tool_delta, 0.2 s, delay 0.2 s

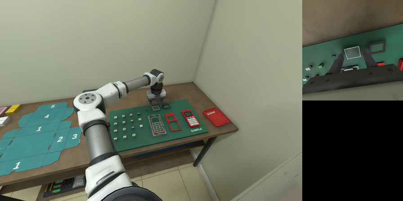R 32 529 550, 0 100 -1, 97 0 23, 56. Base. Camera 568, 0 66 76, 100 0 0

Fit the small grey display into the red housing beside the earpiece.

R501500506500501500500
